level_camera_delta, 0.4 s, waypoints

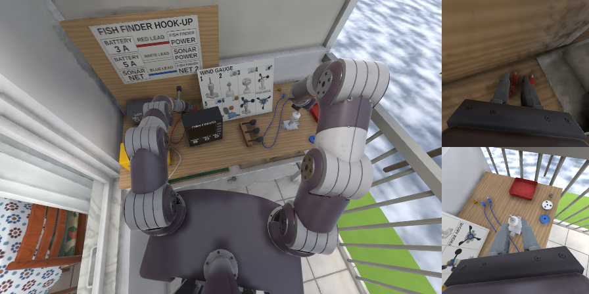R 382 571 546, 50 74 46, 68 0 -73, 28. L -201 779 727, 20 74 65, 95 0 -30, 26. Base. Camera 809, 0 87 49, 100 0 0

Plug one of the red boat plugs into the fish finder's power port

R500500500 L500511500500500500500 B500500500
